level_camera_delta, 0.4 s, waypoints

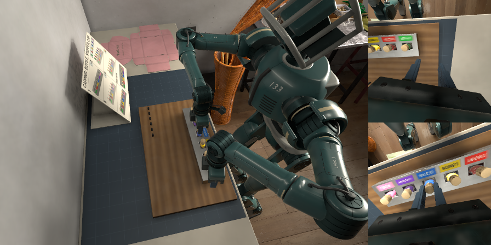R 69 833 630, 0 100 0, 13 0 -99, 21. L 101 753 361, 0 100 0, -6 0 -100, 45. Base. Camera 914, 0 78 62, 100 0 0

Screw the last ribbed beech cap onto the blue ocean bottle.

R500501500500612500479 L500500500 B500500500
